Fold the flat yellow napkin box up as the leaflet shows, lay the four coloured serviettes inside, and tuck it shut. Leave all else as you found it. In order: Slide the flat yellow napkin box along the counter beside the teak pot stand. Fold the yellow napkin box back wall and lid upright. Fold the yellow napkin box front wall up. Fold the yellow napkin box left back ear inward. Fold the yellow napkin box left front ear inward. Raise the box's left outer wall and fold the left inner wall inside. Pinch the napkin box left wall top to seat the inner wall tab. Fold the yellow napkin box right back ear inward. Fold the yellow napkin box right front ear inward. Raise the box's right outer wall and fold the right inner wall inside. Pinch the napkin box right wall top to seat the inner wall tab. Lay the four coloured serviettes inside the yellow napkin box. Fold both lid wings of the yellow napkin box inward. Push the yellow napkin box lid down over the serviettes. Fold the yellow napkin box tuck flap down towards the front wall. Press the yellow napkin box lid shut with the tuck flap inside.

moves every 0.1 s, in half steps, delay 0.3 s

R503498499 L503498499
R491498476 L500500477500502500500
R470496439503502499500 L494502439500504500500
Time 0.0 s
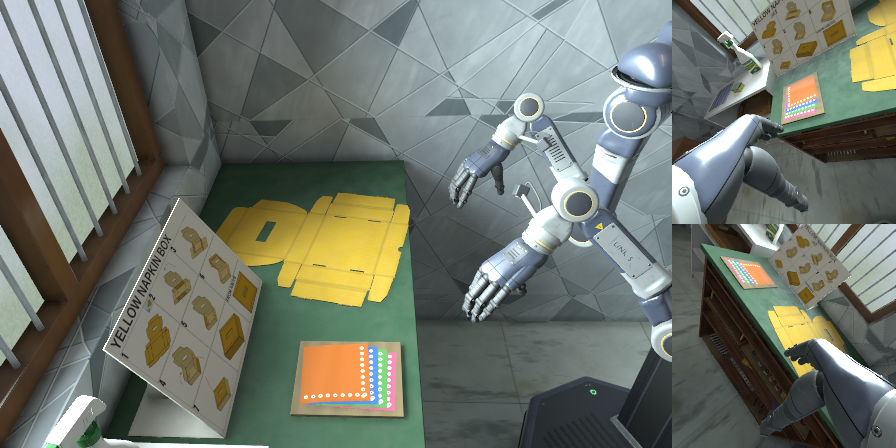C538 R577693516500600500406500465096t515488623i521606624m504606625r487607622l472604602e635697491 L565687425500600500594500535096t515512623i521394624m504394625r487393622l472396602e640686402

R458494416503504499500 L492504414500504500500
R455492410502504501500 L490506409499504497500
R456494412502504501500 L491504412499504497500
R455494414 L491504416498506499500
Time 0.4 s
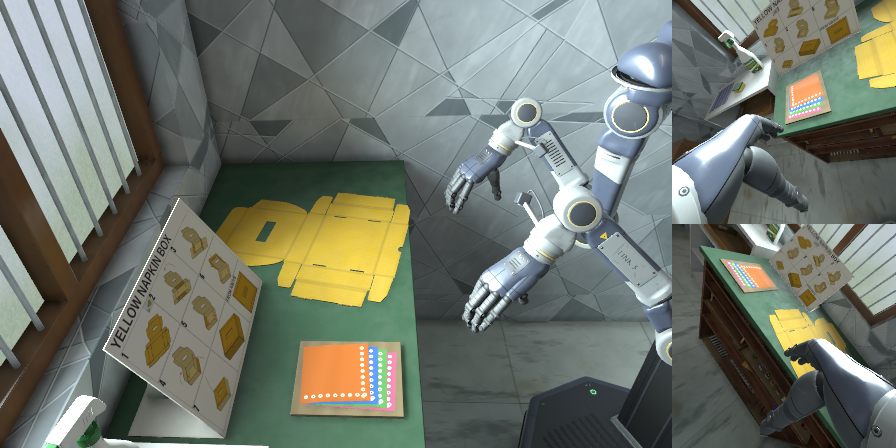C538 R571693506501600501406501466096t515488623i521606624m504606625r487607622l472604602e637697489 L563687414500600500594500533096t515512623i521394624m504394625r487393622l472396602e642687398

R455494414501502498500 L491504416
R457494415503504499500 L490504413498504499500
R456494412 L491504412498504499500
R456494412502502501500 L491504412500504500500
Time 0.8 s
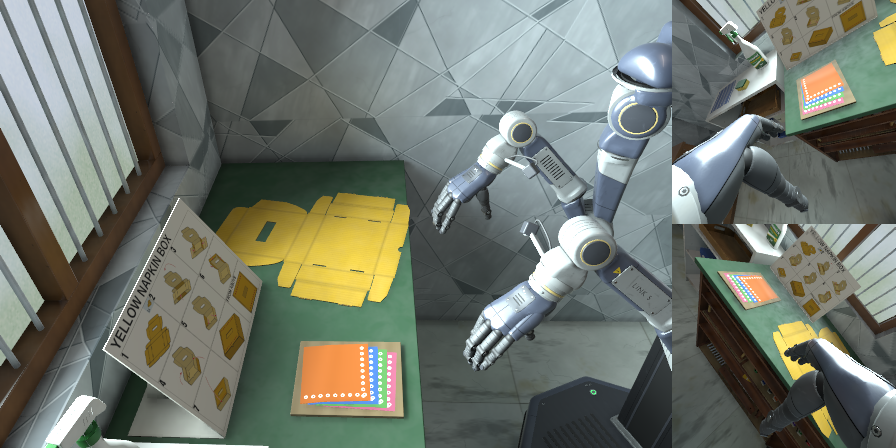C538 R560691486502600503405503468096t515488623i521606624m504606625r487607622l472604602e633697491 L561689395502600499595499530096t515512623i521394624m504394625r487393622l472396602e642688392

R458494413501504498500 L490502413500506500500
R457494415500504500500 L492504414498506499500
R469496438502502501500 L494502439
R488498472 L499500474
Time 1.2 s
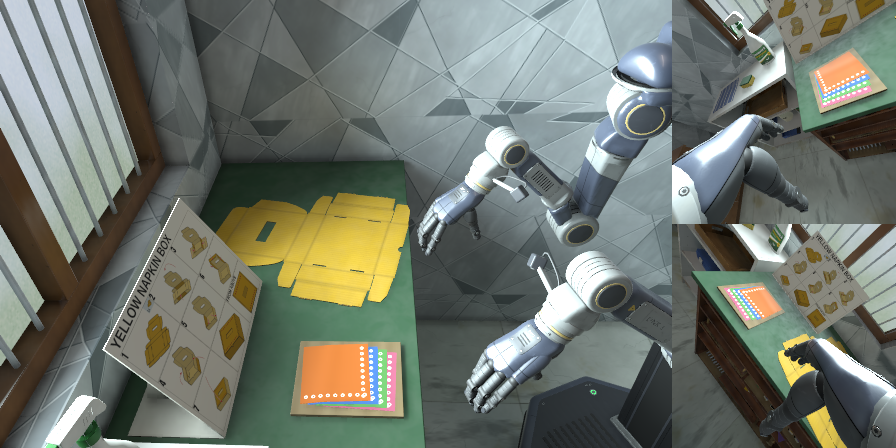C538 R550691467503600504404504471096t515488623i521606624m504606625r487607622l472604602e622695492 L558690375503600498597498526096t515512623i521394624m504394625r487393622l472396602e641688386

hold
hold
hold
hold
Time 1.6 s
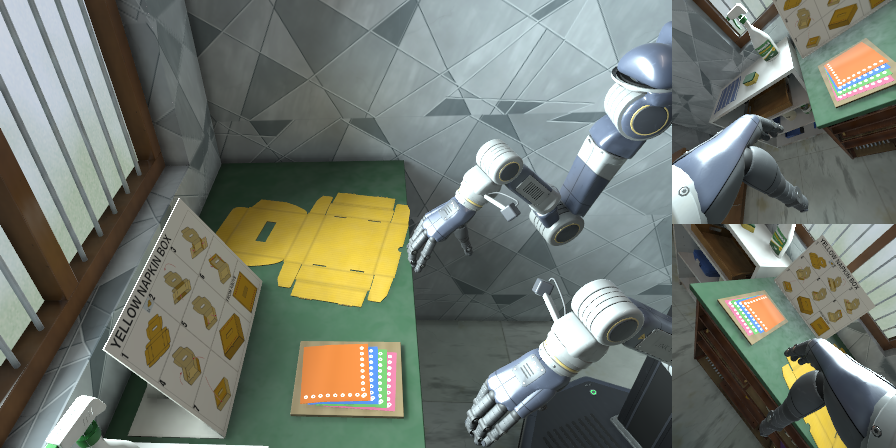C538 R546690459503600505404504472096t515488623i521606624m504606625r487607622l472604602e616693490 L557690367503600498597498525096t515512623i521394624m504394625r487393622l472396602e640687384

L501502498
R502510501e497510505 L503510499e497510501
R502526501e497528505 L503526499e497528501
R503540499e500540500 L502540501e498540499
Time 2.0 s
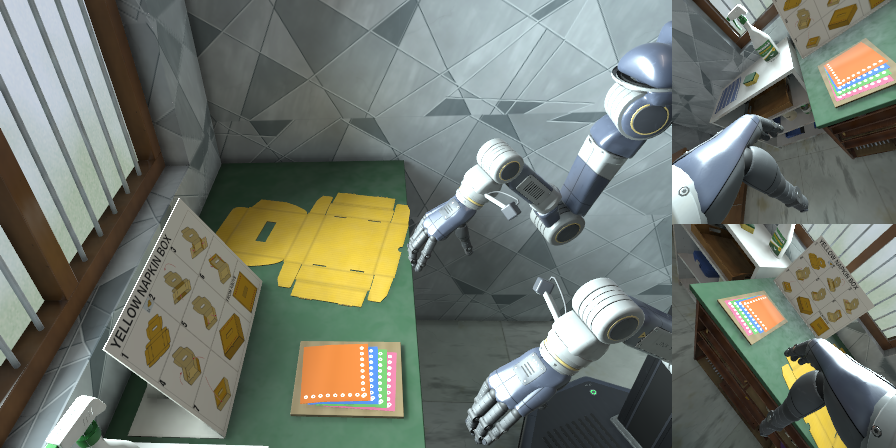C538 R546690459503600505404504472096t515488623i521606624m504606625r487607622l472604602e616693490 L557690367503600498597498525096t515512623i521394624m504394625r487393622l472396602e640687384

R503544499e503542499 L502544501e500542500
R503540499e500540500 L503540499e498540499
R502528501e493534500 L503528499e494532499
hold
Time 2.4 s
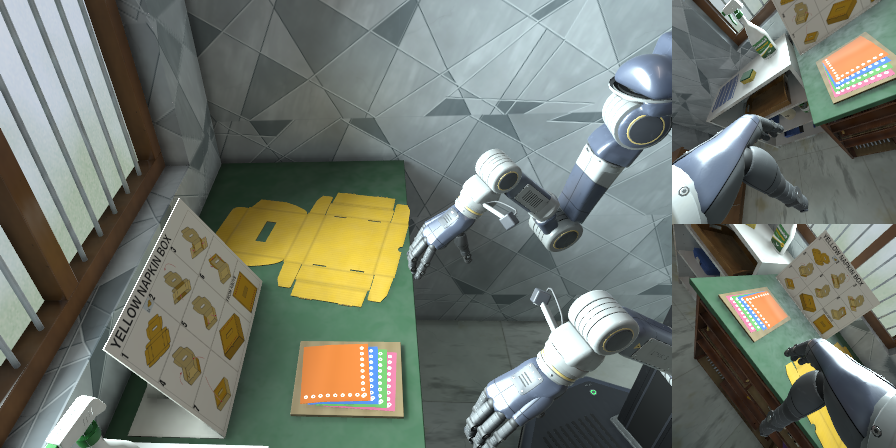C538 R546699459503600505404504472096t515488623i521606624m504606625r487607622l472604602e616701491 L557699367503600498597498525096t515512623i521394624m504394625r487393622l472396602e640695384

hold
hold
hold
hold
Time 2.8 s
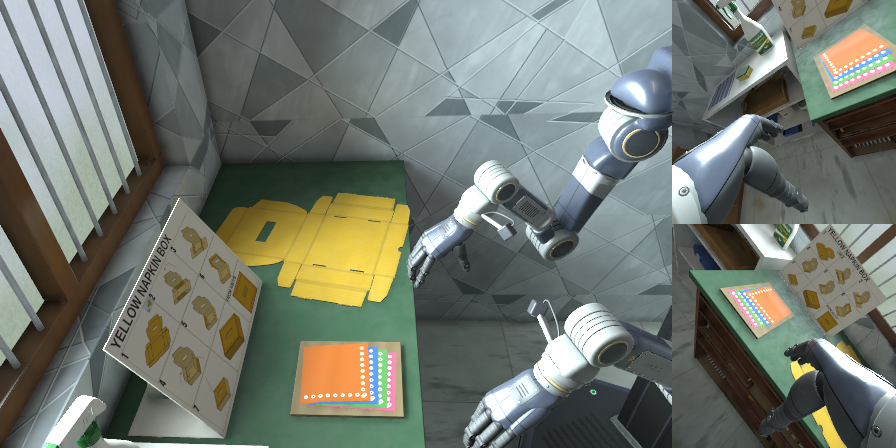C538 R546702459503600505404504472096t515488623i521606624m504606625r487607622l472604602e616705491 L557702367503600498597498525096t515512623i521394624m504394625r487393622l472396602e640699384

hold
B501494495
B502484487
B504472478
B505461470
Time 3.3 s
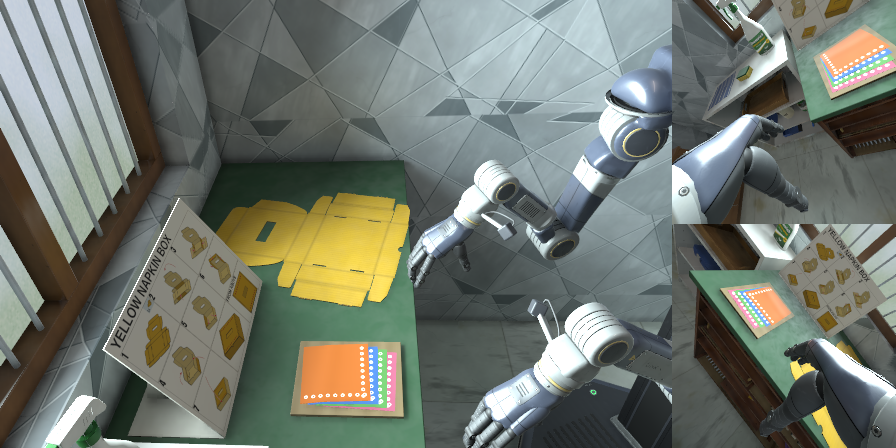C538 R546702459503600505404504472096t515488623i521606624m504606625r487607622l472604602e616705492 L557702367503600498597498525096t515512623i521394624m504394625r487393622l472396602e639699385

B506452463
B506446458
B507441454
B507438452
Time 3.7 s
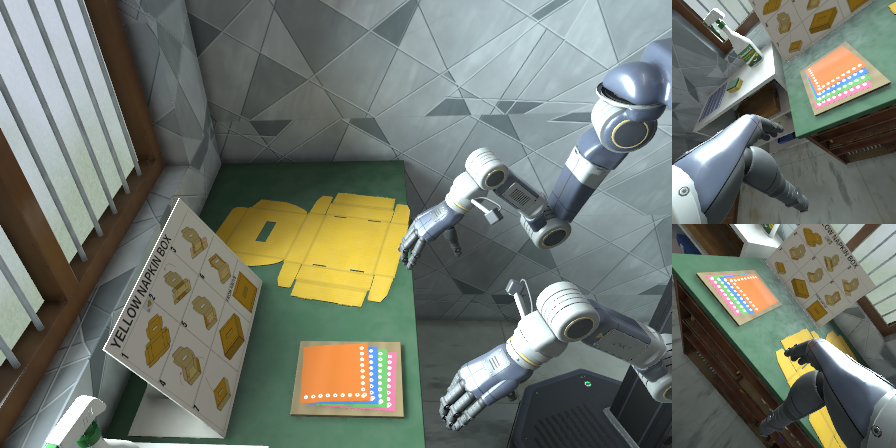C538 R540702486503600505402504481096t515488623i521606624m504606625r487607622l472604602e613705512 L543702393503600498599498516096t515512623i521394624m504394625r487393622l472396602e626699403

B507438451
B506439452
B506443454
R504498498 B506448459
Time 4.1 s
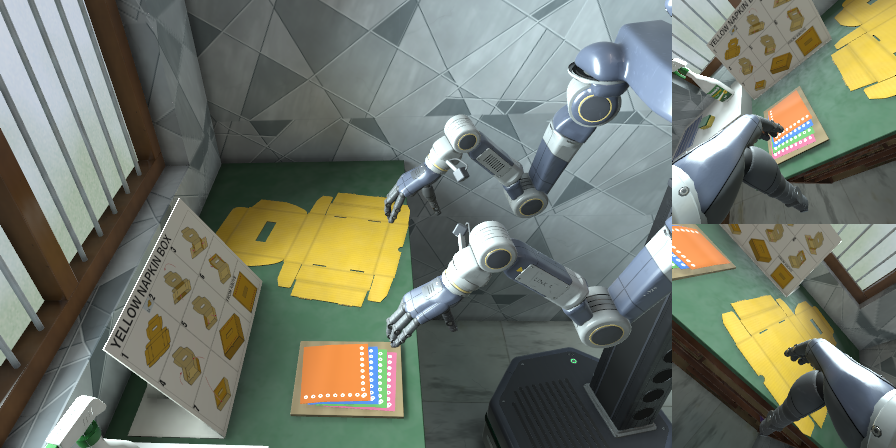C538 R536702525504600505400504494096t515488623i521606624m504606625r487607622l472604602e611705545 L527702432503600497600497503096t515512623i521394624m504394625r487393622l472396602e609699435

B506456465
B505465473
B503475480
B502486489
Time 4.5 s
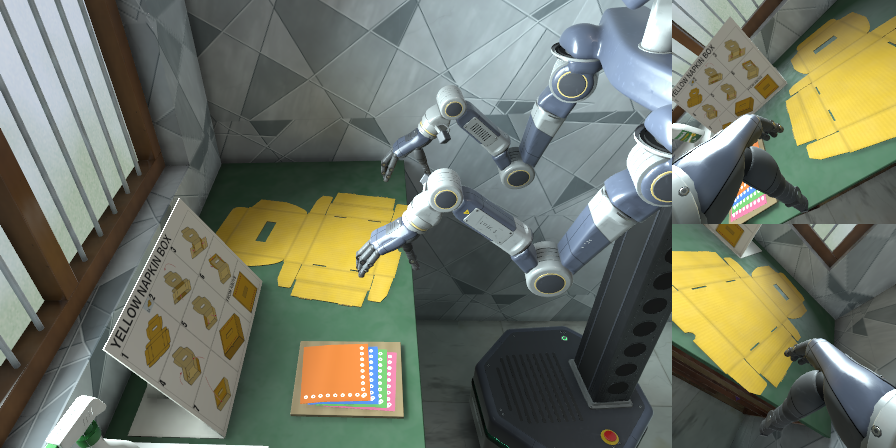C538 R537702566504600503400504507096t515488623i521606624m504606625r487607622l472604602e615705574 L516702476502600496599497489096t515512623i521394624m504394625r487393622l472396602e598699465

hold
hold
hold
hold
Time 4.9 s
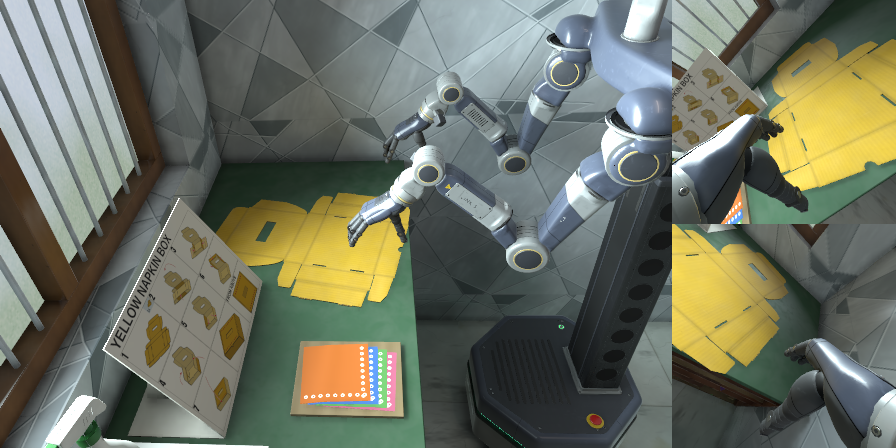C538 R539702582505600503401504512096t515488623i521606624m504606625r487607622l472604602e616705583 L513702493502600496599498484096t515512623i521394624m504394625r487393622l472396602e596699475

hold
hold
hold
hold
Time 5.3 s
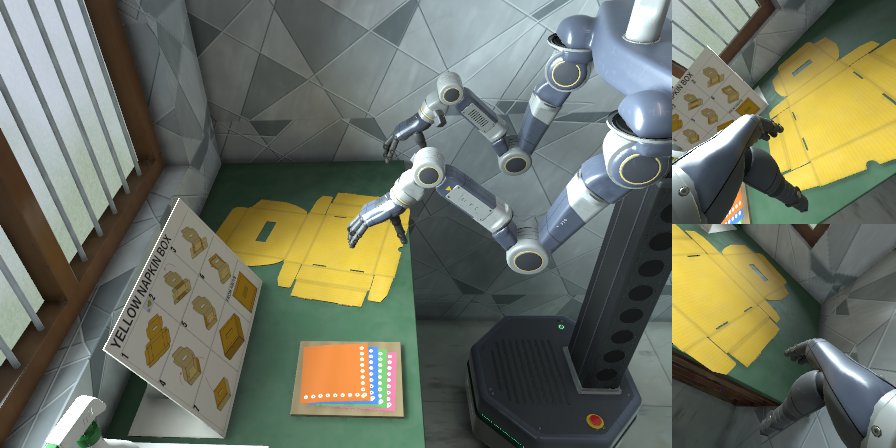C538 R539702580505600504401504512096t515488623i521606624m504606625r487607622l472604602e616705582 L513702491502600497599498484096t515512623i521394624m504394625r487393622l472396602e596699475

hold
R463518497501502498500 L468514484498504499500
R422536495501504498500 L435530469498508499500
R405544494501504498500 L421536464498508499500
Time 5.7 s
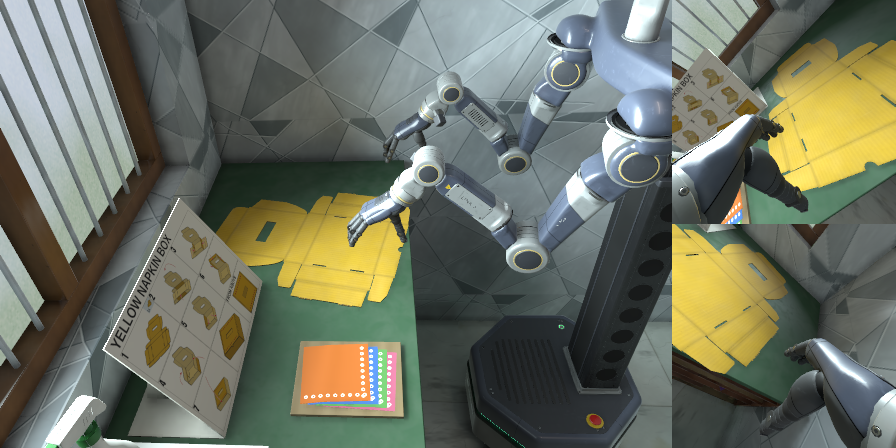C538 R539702581505600504401504512096t515488623i521606624m504606625r487607622l472604602e616705583 L513702492502600497599498484096t515512623i521394624m504394625r487393622l472396602e596699475

R406544495503504499500 L422534462498508499500
R409542494503504499500 L423532461498510499500
R410540492502504501500 L424532463498510499500
R409540494502504501500 L424532463497508501500
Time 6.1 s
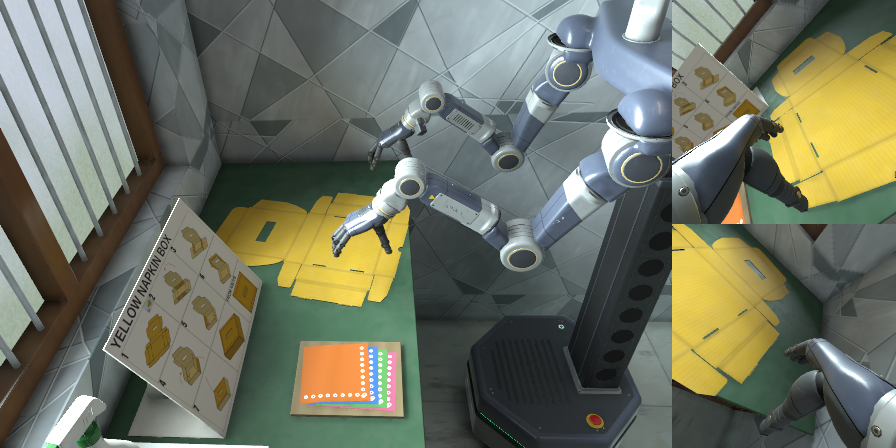C538 R523710580507600504401506515096t515488623i521606624m504606625r487607622l472604602e607701584 L499709486503600495598496479096t515512623i521394624m504394625r487393622l472396602e588694472

R415538495502504501500 L424534463497508501500
R449522496 L426532464497508501500
R485506498 L431530467497508501500
L457518478
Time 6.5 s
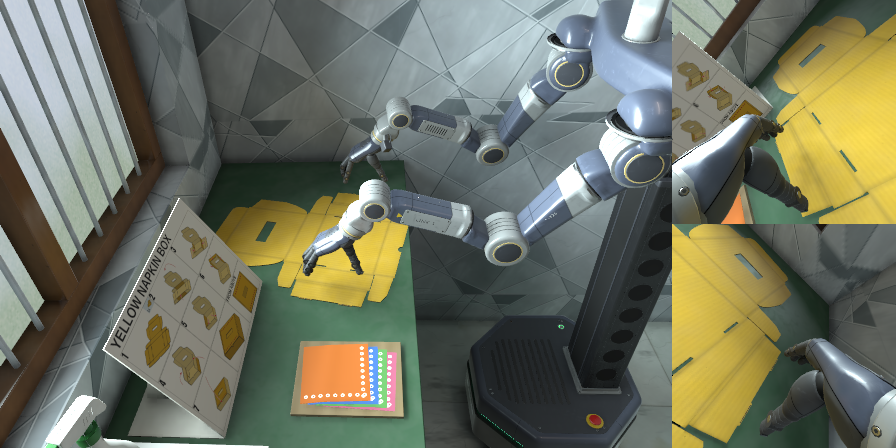C538 R502720579509599506402508518096t515488623i521606624m504606625r487607622l472604602e594694584 L482716478504600493596494472096t515512623i521394624m504394625r487393622l472396602e577684469

L486504492499502502500
R503498499
hold
L503498499
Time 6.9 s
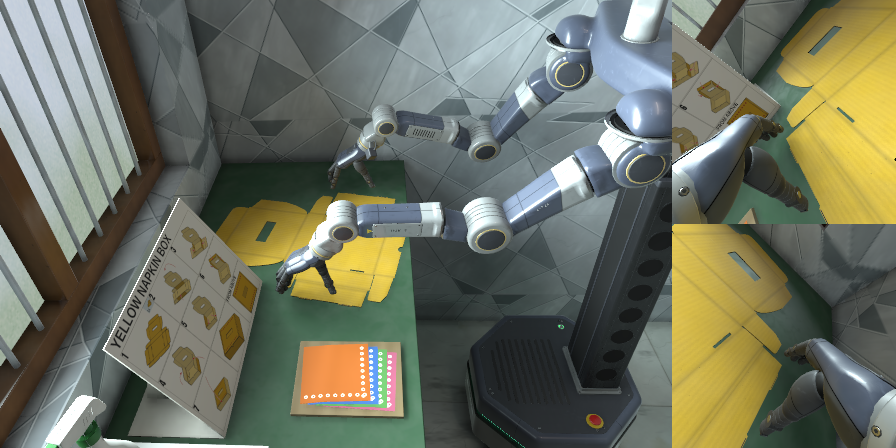C538 R498722579508600506402507518096t515488623i521606624m504606625r487607622l472604602e593693584 L470722472505599491594492468096t515512623i521394624m504394625r487393622l472396602e569674466

hold
hold
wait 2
R500516500 L499516502
R497532501 L496534502
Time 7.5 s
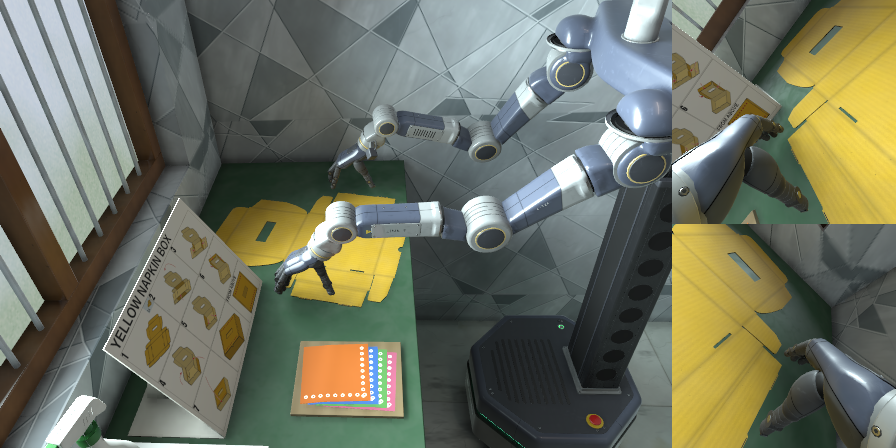C538 R498722578508600506402507518096t515488623i521606624m504606625r487607622l472604602e593693584 L470722472505599491594493468096t515512623i521394624m504394625r487393622l472396602e569674466

R500532500 L501530503
R503520499 L506518501
R509510492 L514510504
R514504487 L520504505
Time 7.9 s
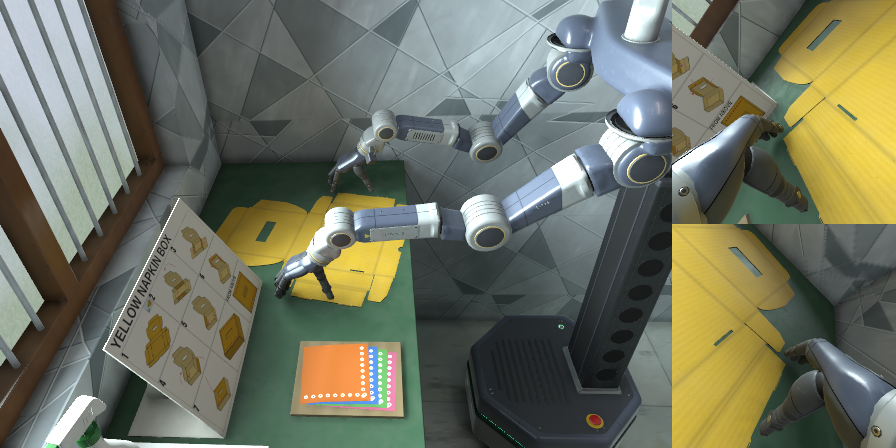C538 R497727579508600506402507518096t515488623i521606624m504606625r487607622l472604602e594694583 L469728473505599491594493468096t515512623i521394624m504394625r487393622l472396602e568673466

R515502490 L524504502
R515502495499498497500 L528504500501498498500
R522502499499496497500m501498501 L541504496501494498500m501503501
R529502498501492498500m501497501 L555504492499494497500
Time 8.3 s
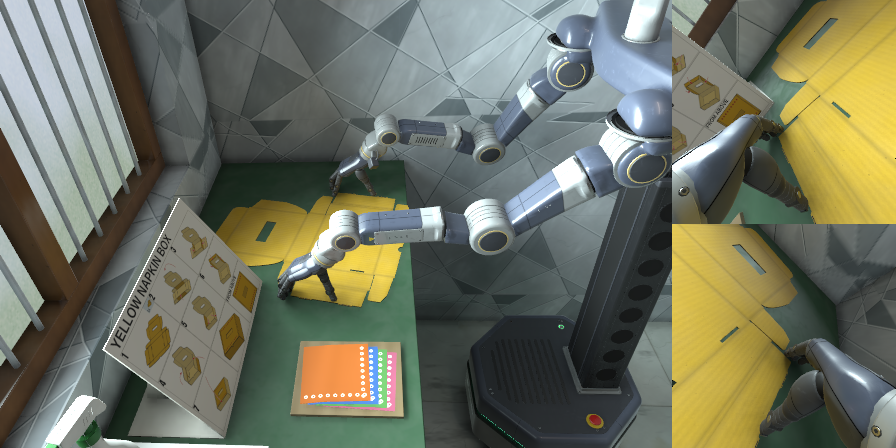C538 R500728577507600506402506518096t515488623i521606624m504608625r487607622l472604602e596696583 L472728473503600491595494468096t515512623i521394624m504392625r487393622l472396602e571678467

R539502497501490498500m500496501 L572502491499492497500
R543502497498490499500m500495501 L584502491499490497500m500504501
R546502496498490499500 L589504489499488497500m500504501
R548502497499488497500 L592504488499488497500
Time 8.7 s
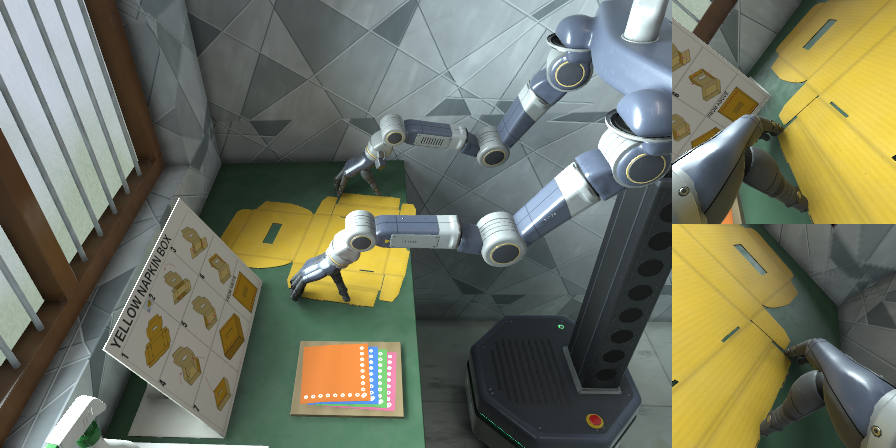C538 R505728576507600507401506513096t515488623i521606624m504609625r487607622l472604602e601699583 L482728472503600492596494473096t515512623i521394624m504392625r487393622l472396602e581689467

R546502496499488497500m500496501 L591504490500488496500
R544502495499488497500 L586504492500488496500
R540502495499490497500 L576504493500490496500m500504500
R533502496499492497500 L564504493500492496500
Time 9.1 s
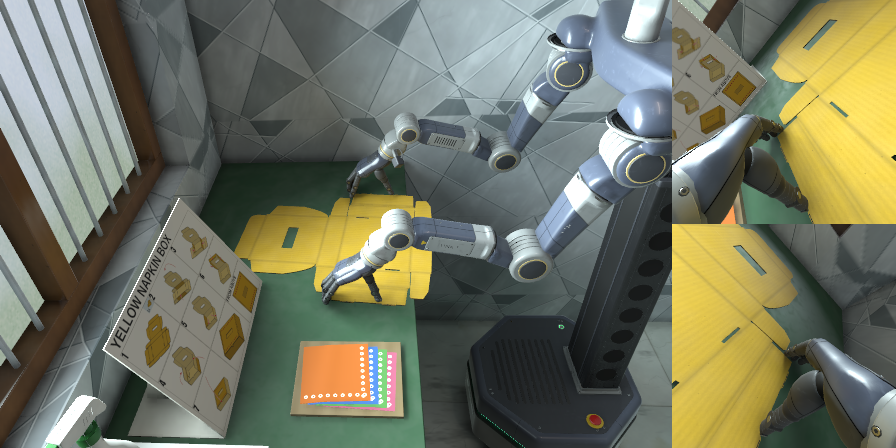C538 R514728576506600507400505505096t515488623i521606624m504607625r487607622l472604602e610703582 L501728469504600492598495481096t515512623i521394624m504393625r487393622l472396602e598701467

R523502497499494497500m501497500 L545504494
R515502497501496498500 L530502496499498497500m500502501
R510502499m501498500 L517502498499498497500
Li500501500m500501501
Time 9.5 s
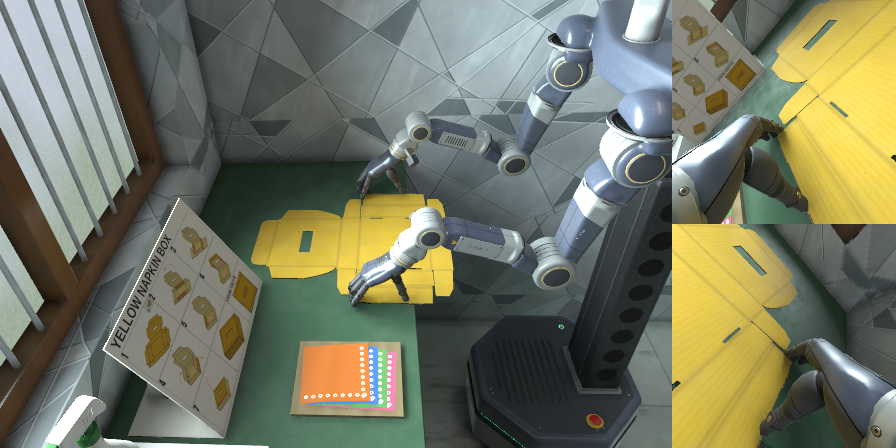C538 R521728575506600507400506498096t515488623i521606624m504605625r487607622l472604602e615705581 L515728468504600492599495487096t515512623i521394624m504395625r487393622l472396602e609705467

Rm500499500
R503502499499500497500
R502498501t500504501m500494500r500496500l500497502 L504500498
R501484503t500511501m500487500r500488500l500491505e488494514 L499488497
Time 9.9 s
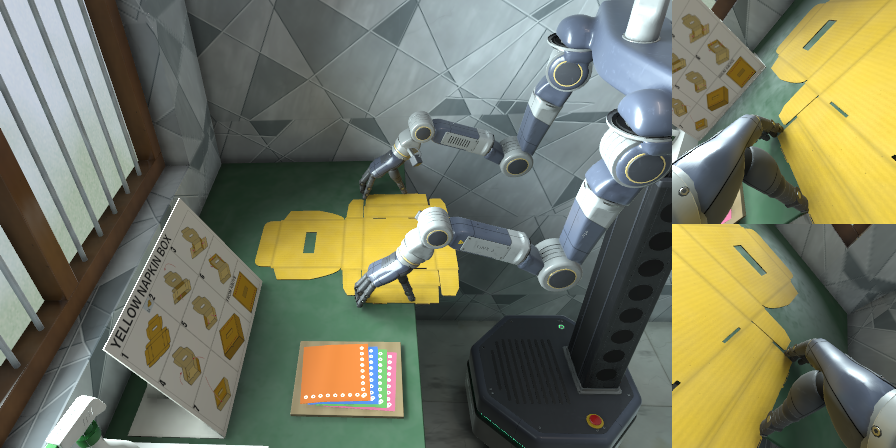C538 R522728575505600507400506498096t515488623i521606624m504605625r487607622l472604602e616705580 L516728468505600492599495488096t515512623i521395624m504394625r487393622l472396602e610706467

R500466504t500512501m500493501r500488500 L496474495
R497456505t500513500m500504500r500488500l501491504 L497470498m500499500
R495458504498500499500t500503500i500496501m500498500r500498500l501498501 L500478500
R486458504487506499500t500512501i500489503m500491500r500499500l500499500 L502488504500502500500m500498499
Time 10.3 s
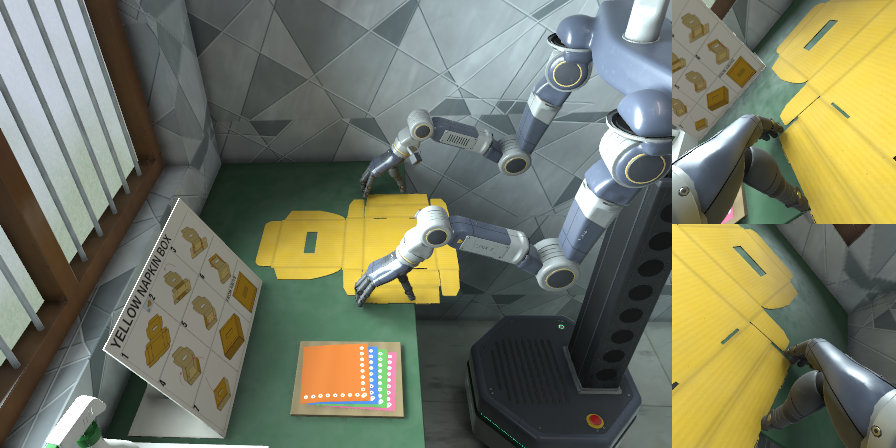C538 R522725575507600507400507498088t515498624i521606624m504595625r488596622l472597606e614704582 L516725468506600492599494488096t515512623i521394624m504396626r487393622l472396602e608705467

R476460502473512498500t500503500i500494501m500493500r500496500l500496501 L507496508501506498500
R473468503465514496500i500489500m500495500 L509498512503508499500
R473476503463514497500i500491499m500496500 L508498514502508501500
R476478502464516498500i500494500m499500500r500501500l500501500 L510500515502506501500
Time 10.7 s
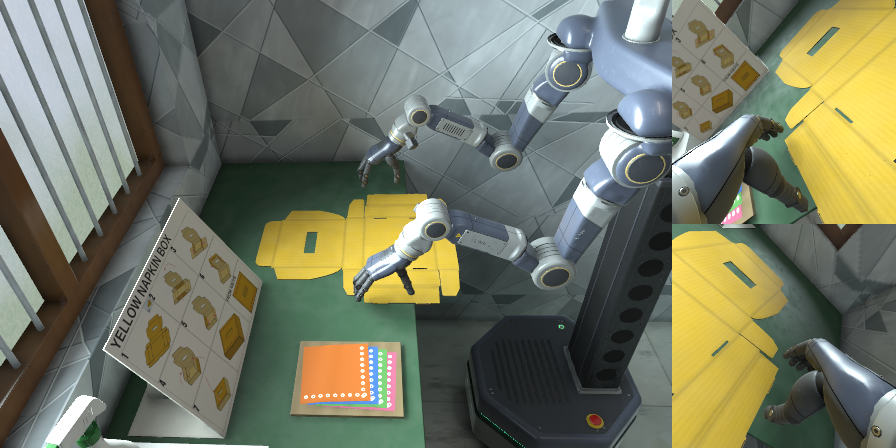C538 R518716576508600497400508502071t515508625i521597626m504591625r488591622l472592608e607701585 L516723469506600492599493486096t515512623i521394624m504394625r487393622l472396602e607705467

R476480502464516498500t500514500m500496500r500500499l500500501 L512500516502508501500
R477486500464514498500t499500500i500498500m500499500r500499500 L512500519503510499500
R477490500464516498500t500506500i500496500m500497500r500499500 L512500523503512499500
R478492501465516501500t500493500i500498500m500501500 L514500524503512499500
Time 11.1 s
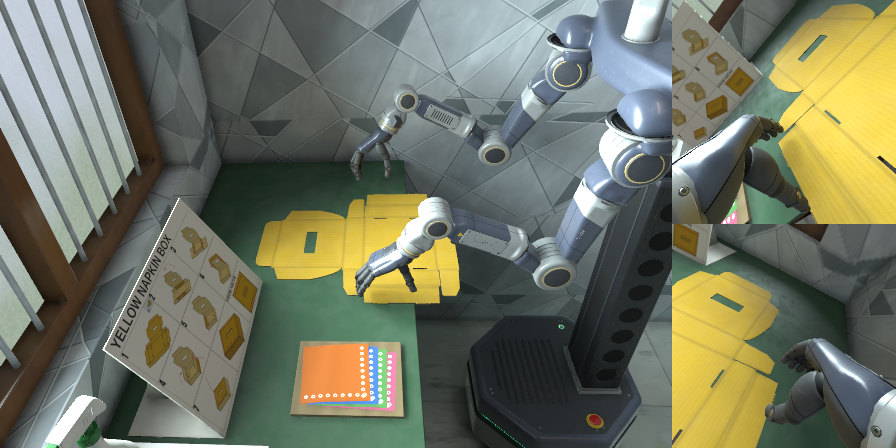C538 R512711575508594468401512511065t515509625i521589626m504589625r488589621l472591609e602698586 L518723472505600493598494480096t515512623i521394624m504393625r487393622l472396602e608705467

R477492500465516501500m500501500 L516500528504514500500
R473496498457520503500m500501500 L524500542506520501500
R469500494448526507500 L533502558506528501500
R469504489446528510500 L541504570507534500500
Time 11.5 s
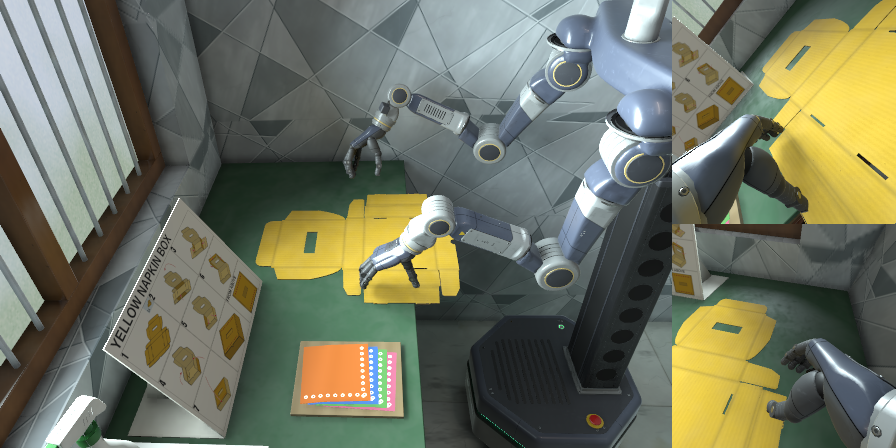C538 R506709574504582443403517518064t515509625i521587626m504588625r488588621l473588610e599697586 L520723478505600495595494471096t515512623i521394624m504393625r487393622l472396602e610706467

R471504486446528513500 L544504576509538501500
R473506482450530515500 L547506582511542502500
R475506479454530515500 L545506581511540502500
R486504488471518511500 L531504550507524500500
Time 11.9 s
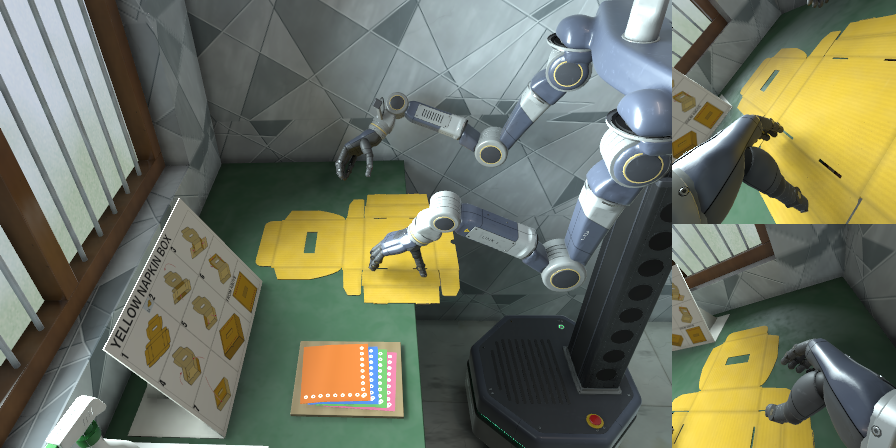C538 R498708571485552416407520530066t515507625i521587626m504588625r488588621l473588610e602699582 L528724493504600500585497447096t515512623i521394624m504393625r487393622l472396602e615707467

R498500496 L512502516503508499500
R501498498499502502500
hold
R503498499
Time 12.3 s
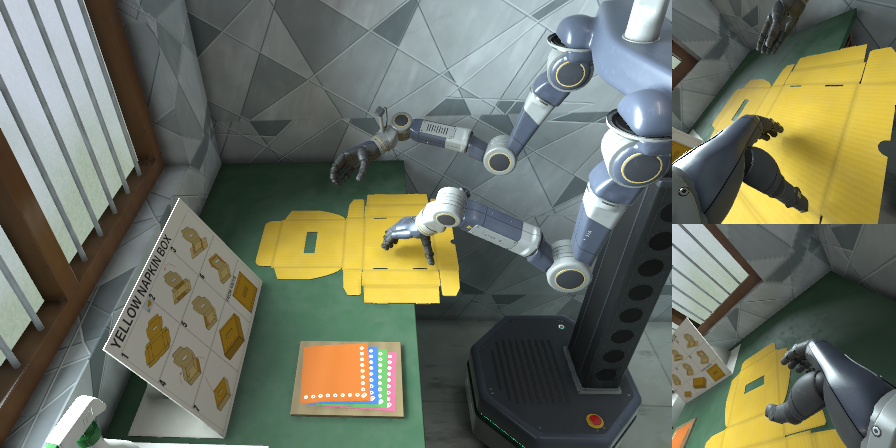C538 R494708569469530410410521538066t515507625i521587626m504588625r488588621l473588610e606702578 L535725505504600504573500432096t515512623i521394624m504393625r487393622l472396602e617708467

hold
hold
L501498498
L502498497
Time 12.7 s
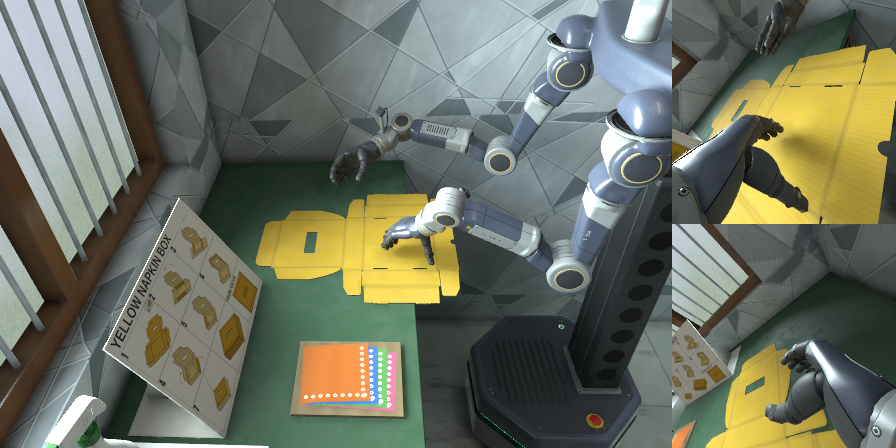C538 R494708569469530410410521538066t515507625i521587626m504588625r488588621l473588610e607702578 L535725504504600504573500432096t515512623i521394624m504393625r487393622l472396602e617708467

hold
L503498499
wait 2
R502500497494502503500 L503514499
R503502495488504505500 L503526499
R506504494485504505500 L504524500
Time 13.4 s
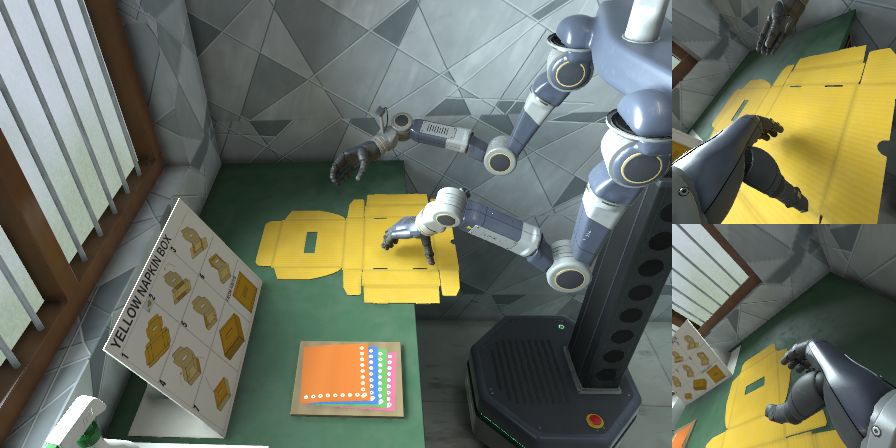C538 R494708569469530410410521538066t515507625i521587626m504588625r488588621l473588610e607702578 L535725504504600504573500432096t515512623i521394624m504393625r487393622l472396602e617708467

R505502496485504505500 L504516500
R503502495488504505500 L505514499500502504500
R501502494491502504500 L505512499498502511500m500500501
R500502493494500503500 L507510500499500518500
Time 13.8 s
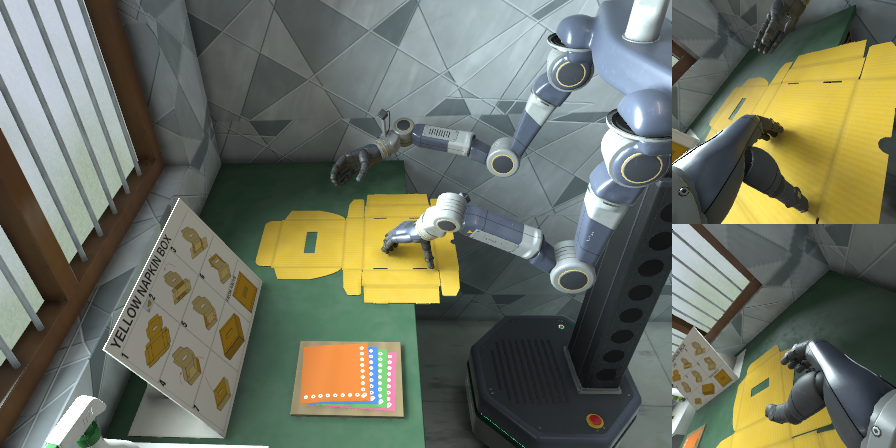C538 R495708568465520408410521539066t515507625i521587626m504588625r488588621l473588610e609703576 L535728504502600505573501432096t515512623i521394624m504393624r487393622l472396602e620708467

R501500494496500502500 L509510501501500526500m500500501
R502498492 L510510499501500531500
R502498492 L511512497501502535500t500498501m500499501
R501498491500498500500 L508512498502502533500t500497501
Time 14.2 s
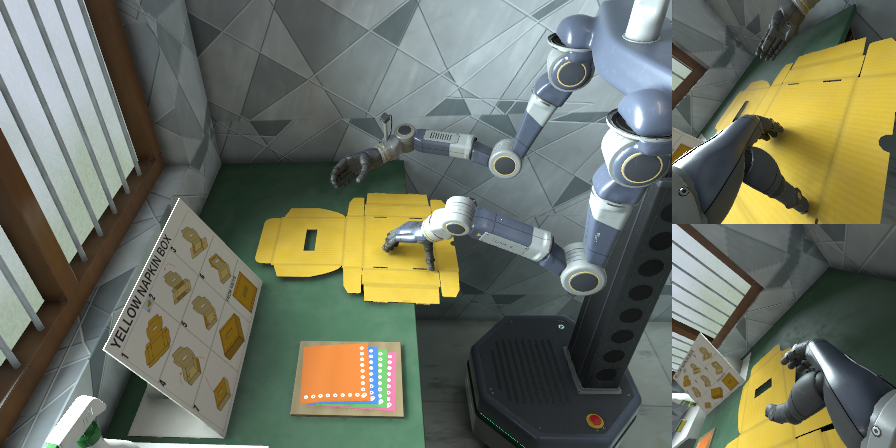C538 R494709566464514408410521538066t515507625i521587626m504588625r488588621l473588610e610704575 L535729505488599505572512432096t515514622i521394624m504395625r487393622l472396602e628709465

R499500490500496500500 L507512500503500532500m500498500
R499500490500496500500 L505512499501500526500
R498498487500496500500 L504510498501500519500
R498498480500492500500 L501510498502500513500t500497501
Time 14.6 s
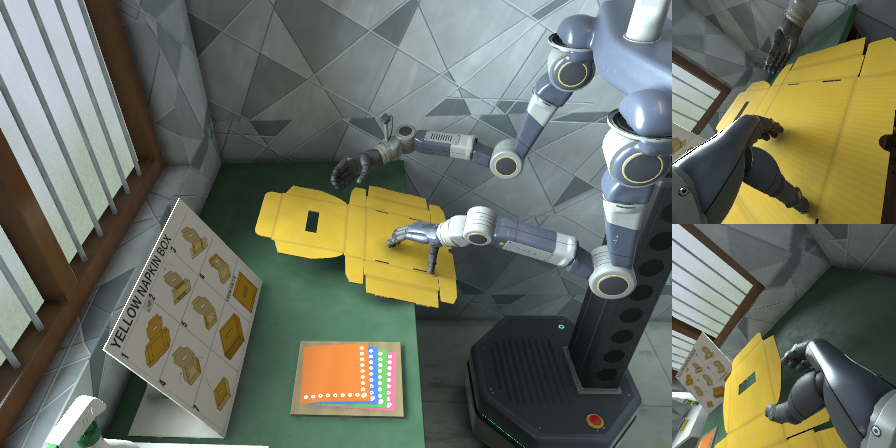C538 R495709565465514407409521537066t515507625i521587626m504588625r488588621l473588610e609704575 L536729504463593506567531432096t515514622i521394624m504395626r487393622l472396602e642708462

R498500471500488500500 L500508500500500507500m500499500
R498500464500482500500 Lt499496501
R495500460500478500500 L498508499
R496498467500478500500
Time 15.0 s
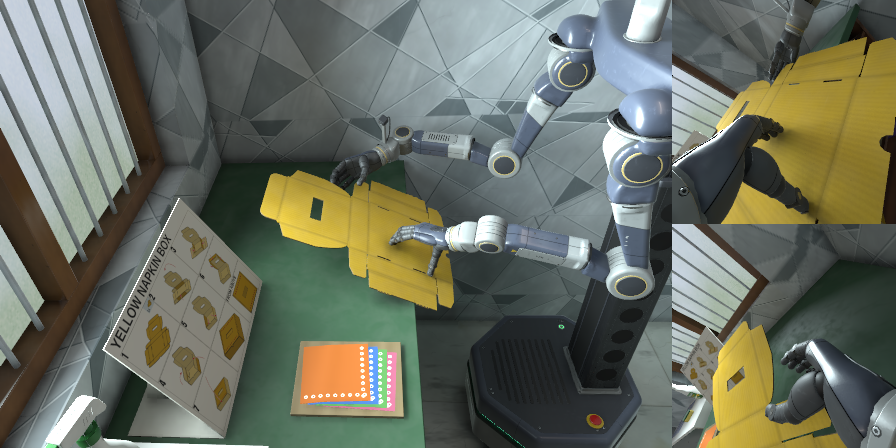C538 R494709559473514405407521530066t515507625i521587626m504588625r488588621l473588610e607703575 L536729504453588506563538433096t515513623i521394624m504393626r487393622l472396602e647707460

R500496477500478500500
R509484489500478500500 Lt500495501
R518474497502478501500 Lt500495502
R517478498502486504500i500500499 L497508501500502493500
